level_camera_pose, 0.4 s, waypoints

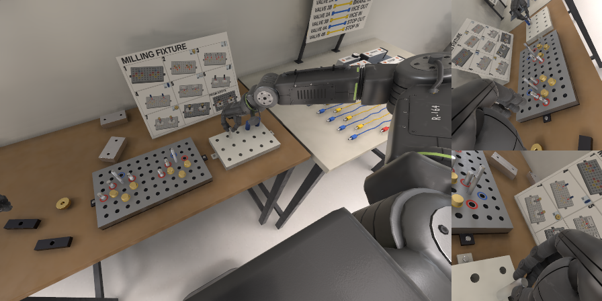R 18 478 464, -1 100 1, -91 -2 42, 4, tips 13 31 104, 20 48 105, 5 46 105, -8 35 48, -18 34 43. L -470 372 109, -1 100 0, -62 0 -78, 81, tips 13 10 103, 18 -89 104, 3 -90 105, -11 -90 102, -24 -88 86. Base. Camera 582, 0 79 61, 100 0 0
R504619366499600501409498542004t500500500i500500500m500500500r500500500l500500500 L382593277499600500438500422081t500500500i500500500m500500500r500500500l500500500 B500500500

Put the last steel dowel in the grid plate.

R473619352496600502411495545000t501512496i499494498m500493497r499501499l500499501 L382593277500600501439500421081 B500499500
